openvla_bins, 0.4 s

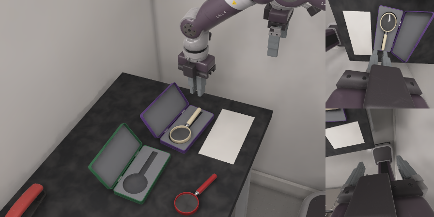R 339 -195 1159, 8 73 68, 44 -64 63, 94. L 103 -57 1159, 9 73 68, -81 -34 47, 15. Camera 908, -8 -73 -68

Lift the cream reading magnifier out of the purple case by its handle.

128 128 128 128 128 128 255 120 155 158 135 127 122 76
